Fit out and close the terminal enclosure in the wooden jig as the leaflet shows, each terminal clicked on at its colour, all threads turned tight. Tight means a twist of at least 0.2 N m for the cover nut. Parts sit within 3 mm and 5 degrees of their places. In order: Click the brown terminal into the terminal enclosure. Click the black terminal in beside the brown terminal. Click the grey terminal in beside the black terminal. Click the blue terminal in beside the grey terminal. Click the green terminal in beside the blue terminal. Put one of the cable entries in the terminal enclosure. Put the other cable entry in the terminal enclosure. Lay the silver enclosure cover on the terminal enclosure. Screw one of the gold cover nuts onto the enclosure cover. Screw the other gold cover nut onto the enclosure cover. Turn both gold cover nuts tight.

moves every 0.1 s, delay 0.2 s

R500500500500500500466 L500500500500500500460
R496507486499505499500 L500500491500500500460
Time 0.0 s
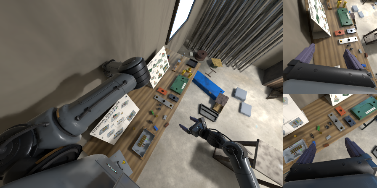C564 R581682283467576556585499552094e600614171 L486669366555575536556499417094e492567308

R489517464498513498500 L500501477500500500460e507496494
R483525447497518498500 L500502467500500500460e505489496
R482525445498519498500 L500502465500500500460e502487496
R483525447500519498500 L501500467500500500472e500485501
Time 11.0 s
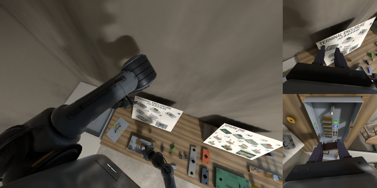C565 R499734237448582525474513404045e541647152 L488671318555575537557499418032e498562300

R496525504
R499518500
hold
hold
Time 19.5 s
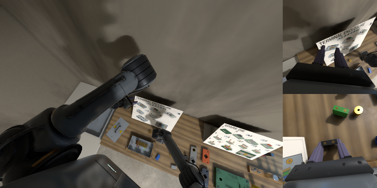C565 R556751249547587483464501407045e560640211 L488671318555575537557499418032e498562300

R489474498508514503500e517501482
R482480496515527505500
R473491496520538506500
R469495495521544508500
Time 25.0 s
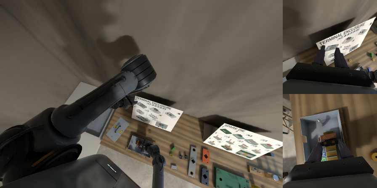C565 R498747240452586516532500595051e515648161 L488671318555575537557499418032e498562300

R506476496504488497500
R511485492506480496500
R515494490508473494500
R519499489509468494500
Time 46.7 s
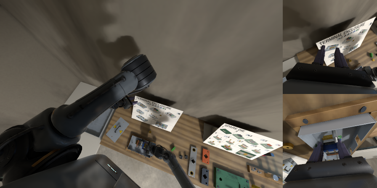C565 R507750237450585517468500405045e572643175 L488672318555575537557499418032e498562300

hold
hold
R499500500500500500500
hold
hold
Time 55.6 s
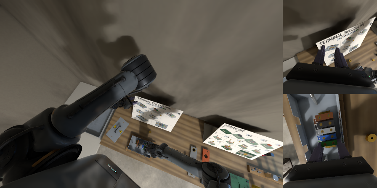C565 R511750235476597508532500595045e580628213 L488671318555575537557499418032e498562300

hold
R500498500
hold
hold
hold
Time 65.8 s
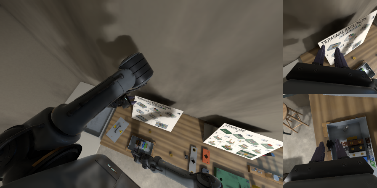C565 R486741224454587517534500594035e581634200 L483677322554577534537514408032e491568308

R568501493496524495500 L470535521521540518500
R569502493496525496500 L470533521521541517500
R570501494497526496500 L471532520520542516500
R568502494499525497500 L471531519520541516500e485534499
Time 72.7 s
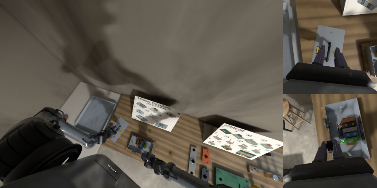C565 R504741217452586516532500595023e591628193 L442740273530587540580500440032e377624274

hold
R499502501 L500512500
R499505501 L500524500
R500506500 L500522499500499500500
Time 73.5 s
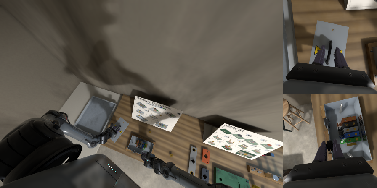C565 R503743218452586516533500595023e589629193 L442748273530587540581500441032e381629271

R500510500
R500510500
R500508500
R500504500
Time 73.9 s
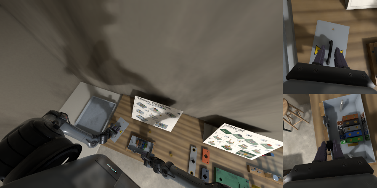C565 R503747217452586516532500595023e587631193 L442749273530587540581500441032e381629271

hold
hold
R500501500500500499512 L500500500500500500468
hold
hold
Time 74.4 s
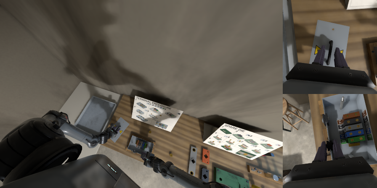C565 R503749217452586516533500595023e586632193 L442749273530587540581500441032e381629271

hold
R500501500500500500500
hold
hold
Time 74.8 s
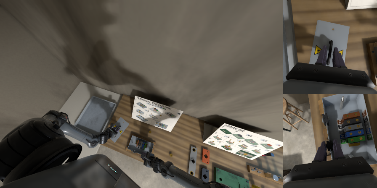C565 R503749217453587516533500595036e586632193 L442749273530587540581500441009e381629271

hold
R505492500500500499500 L501489499500501500500
R514478500499500497500 L503470497500502501500
R530475500498500493500 L514465491499508502500
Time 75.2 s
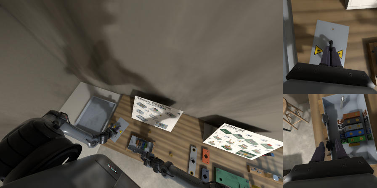C565 R503749217453587516532500595035e586632193 L442748273530587540580500441009e381629271

R549486500496500489500 L532475480498519504500
R562495499495500487500 L547486471497527504500e513505514
R566497500495500486500e521475503 L553491466496531504500
R565497499494500486500 L552492466497532503500
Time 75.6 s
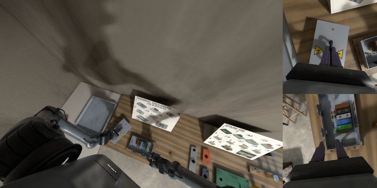C565 R523740217466593512533500595035e598621192 L455736265534590529562502422009e380625277

R564496500494500486500 L552492465498533501500
R565497499495500485500 L553492464498533499500
R564497500495500485500 L553492465498533497500
R553504499495500488500 L552492465499532495500
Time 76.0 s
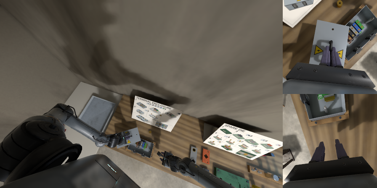C565 R552739217488599505533500594035e605611193 L478733250541591507517500401009e391631282

R533516500497500493500 L550493466499531494500
R514518499499500496500 L539500473499524494500
R504509500 L523513485499514496500
L509516493500506498500
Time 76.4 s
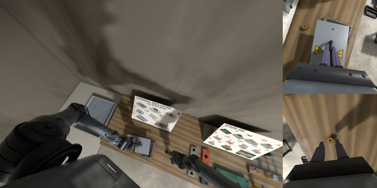C565 R568743217500600500533500594035e605610194 L499731236547587487473500404009e406637285

L503508498
L500501500
hold
hold
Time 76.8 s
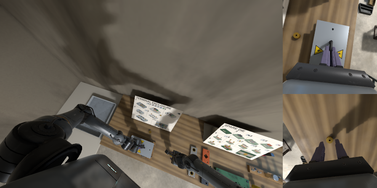C565 R568744217500600500533500594035e605611195 L501735234547587484468501405009e410639284

R499513500500500501503 L500502499499500500500
R499525500 L501505498
R498522499499499500500 L500505499
R500513500 L500504500
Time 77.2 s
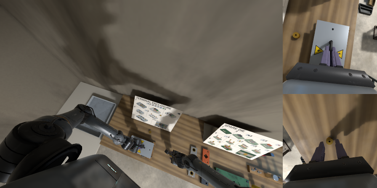C565 R568748217500600500533500594035e604612195 L501736234547587484468500405009e410639283

R501506501 L501504500
L501504500
L500505500
L499505501
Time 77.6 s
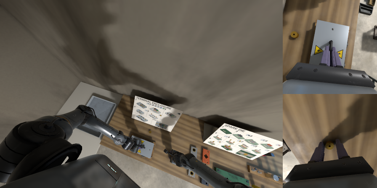C565 R568753217500600499532501595038e600617197 L502739234547586484468500405009e412640282

hold
L499502500
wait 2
L500499500
hold
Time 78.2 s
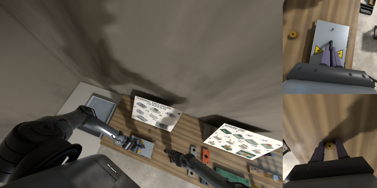C565 R568753217500600499532501595038e600617197 L501740234547587484468500405009e412640282

hold
hold
R500500500500500500461 L500500500500500500524
hold
L500500500
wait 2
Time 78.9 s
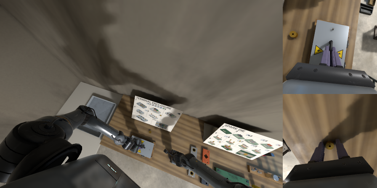C565 R568753217500600499532501595029e600617197 L501740234547586484468500405023e412640282

hold
R497494500500499500500 L499494501
R490478502500496500500 L497478502499498502500
R479469505500490500500 L490471508496491505500
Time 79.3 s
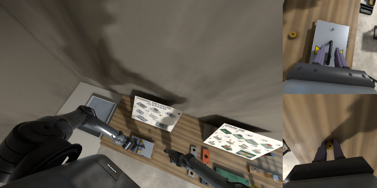C565 R567752217500600499531501595024e600616197 L501739234547586484468500405033e412640282

R462473510500482500500 L478480518491478509500
R447482512500476500500 L466493526488467514500
R441484513500474500500 L460499531487461516500
R443484512500474500500 L461501532488459516500
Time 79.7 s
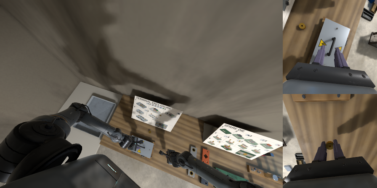C565 R552741221500600500507500600024e600613204 L492730241540591486499486401033e401635285

R443484512500474500500 L460502532489457516500
R447487512500476500500 L459502532491456515500
R457495510500481500500 L460501532493456514500
R470501506499487500500 L460501533495455514500
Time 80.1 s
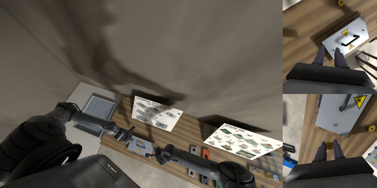C565 R527734226500600500469500595024e588616220 L475731255525596491562477425033e389629283

R486502502499494500500 L460501533496454513500
R497500501500498500500 L460501532498454512500
L460501532500454512500
L466501527502462510500
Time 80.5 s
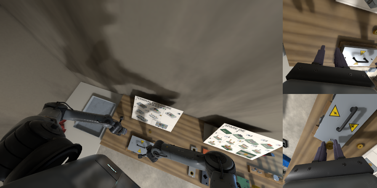C565 R519734227500600499457501590024e581619225 L459731267512599496596488476033e383625282

L482500515501480506500
L496500504500494502500
hold
hold
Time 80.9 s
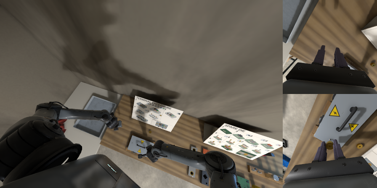C565 R519734227500600500457500590024e581619225 L447731276500600500598500519033e379622280

R500508500
R500515500
R499515500501500500500
R499512500
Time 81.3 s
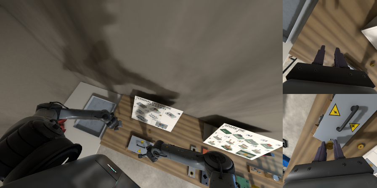C565 R519738227500600500457500590024e580620224 L448731276500600500598500519033e379622280

R500508501
R500506500
R500505500
R500505499
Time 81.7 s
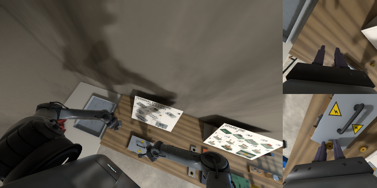C565 R519741228500600501457500590024e578622224 L448731276500600500598500519033e379622280

hold
hold
hold
L525504496500500500506
L551507492
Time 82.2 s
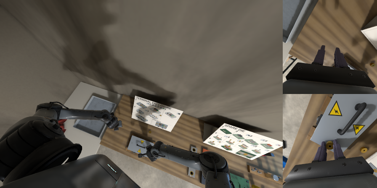C565 R519743228500600501457500590024e577622224 L448731276500600500598500519033e379622280

L564508490
L560508491
L560508491
L561508491
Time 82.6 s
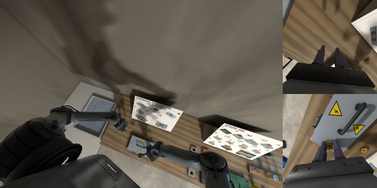C565 R519743228500600501457500590024e577622224 L468734273501600500598499519039e397637276

L560508491
L560507491e554516489
L560507491
L558508491
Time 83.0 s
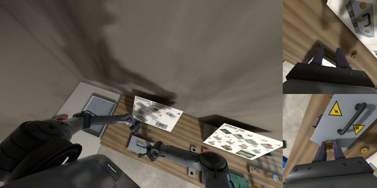C565 R519743228500600501457500590024e577622224 L492737270500600500598500519039e415645273

L550512493
L538515495
L521510497
hold
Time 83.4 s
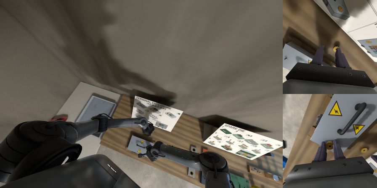C565 R519743228500600501457500590024e577622224 L519743266500600500598500519039e444647270

hold
hold
hold
hold
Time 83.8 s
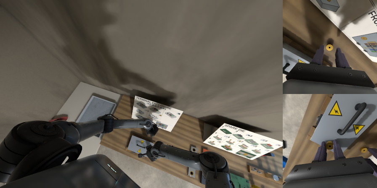C565 R519743228500600501457500590024e577622224 L522744266500600500598500519039e446647270

L500512498
L500523497
L501521498
L501512500
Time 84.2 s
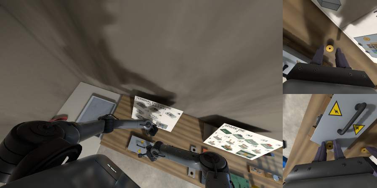C565 R519743228500600501457500590024e577622224 L522748265500600500598500519039e447647270

L500505501
hold
hold
L499500499500500500462
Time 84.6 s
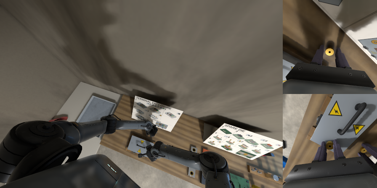C565 R519743228500600501457500590024e577622224 L522753265500600500598500519039e451646269

hold
hold
hold
hold
hold
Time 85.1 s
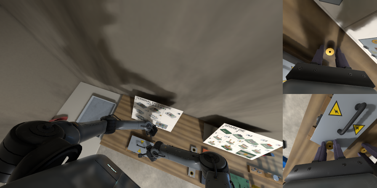C565 R519743228500600501457500590024e577622224 L522753265500600500598500519034e450646269

L500497500500499500500
L496484497500494500500
L489471493500487500500
L477473488500474500500
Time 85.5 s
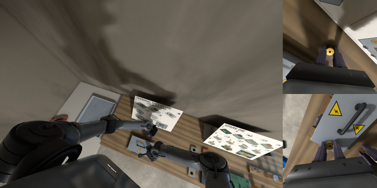C565 R519743228500600501457500590024e577622224 L522749265501600500597499523025e448647269

L467482483500462500500
L462486480500457501500
L462486480500455501500
L462486480500455500500
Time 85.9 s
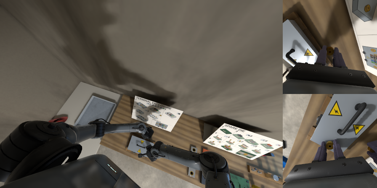C565 R519743228500600501457500590024e577622224 L509740258500600500574500567025e428650260

L461486479501455500500
L462486480501455500500
L463487480500456500500
L463488480500458500500
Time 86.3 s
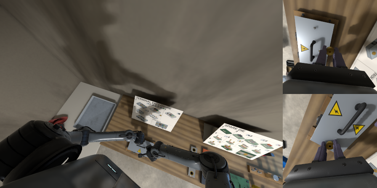C565 R519743228500600501457500590024e577622224 L493733249500600501515499599025e408647249

L467492482500461501500
L478504489500474501500
L489515494500488500500
L496513498500496500500
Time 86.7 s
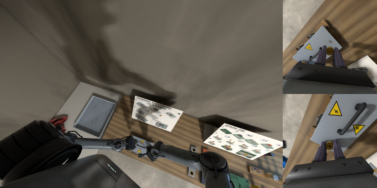C565 R519743228500600501457500590024e578622224 L480731242500600500461500592025e396643244

L499505499500499500500
hold
hold
L502500500
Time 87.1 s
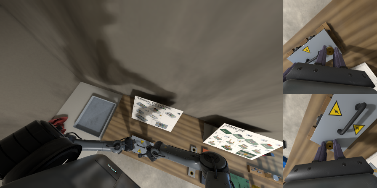C565 R519743228500600501457500590024e577622224 L479734241500600500457500590025e396643243

L504501500
L503507500
L501512500
L500513500
